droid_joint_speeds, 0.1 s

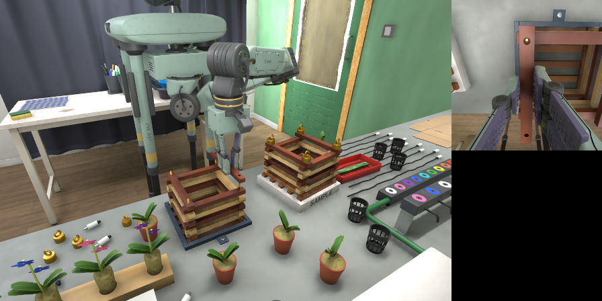R joints -58 111 70 116 63 97 -63, 618 -37 154, 0 0 -100, 0 -100 0, 15. Torso joints 581. Base. Camera 1097 -297 471, -79 41 -46, 47 88 -1

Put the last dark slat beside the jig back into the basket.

[0.00, -0.03, 0.05, 0.04, 0.04, -0.04, -0.01, 0.92, 0.000, 0.000, 0.000, 0.00]
